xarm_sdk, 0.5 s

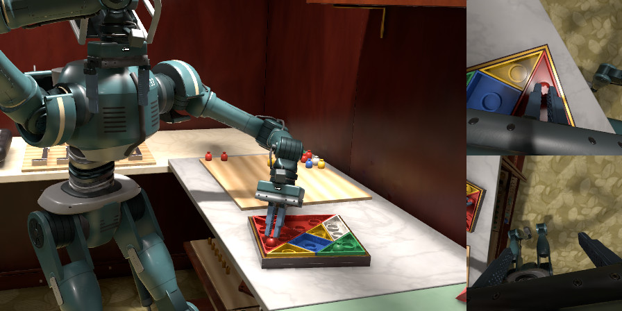R 355 -217 400, 0 0 -100, 0 -100 0, 110. L 490 131 56, 13 -41 -90, -96 -29 0, 11. Base. Camera 1242 -884 600, -63 73 -27, 75 66 3
right.set_servo_cartesian([355.1, -217.2, 399.5, -180.0, 0.0, 0.0])
right.set_gripper_position(850)
left.set_servo_cartesian([490.3, 131.3, 55.8, -179.7, -25.4, -73.4])
left.set_gripper_position(87)
base.move(0.0, 0.0, 0.0)

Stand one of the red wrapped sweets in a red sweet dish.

right.set_servo_cartesian([355.4, -217.2, 399.4, -180.0, 0.0, 0.0])
left.set_servo_cartesian([490.3, 131.3, 53.8, -179.8, -25.3, -73.4])
left.set_gripper_position(207)
base.move(0.1, -0.2, 0.0)
